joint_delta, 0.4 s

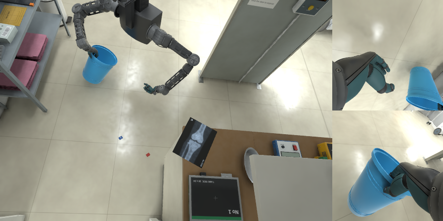R joints 41 57 -59 118 82 -99 -112, 365 -240 380, 27 -5 -96, -94 20 -27, 0, tips 15 41 124, 22 52 125, 5 54 125, -12 56 120. L joints -54 66 13 111 115 -57 71, 255 303 325, -2 -100 -9, -4 -8 100, 39, tips 15 -19 124, 21 -73 126, 4 -73 125, -12 -74 122. Torso joints 31. Base. Camera 1058 845 1910, -41 -14 -90, -59 80 15

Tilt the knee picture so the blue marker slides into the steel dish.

R453583513522545531469501t500522491i497480489m499495498r500496498 L501500499500500500500501t500500500i500500500m500500500r500500500 B500500500
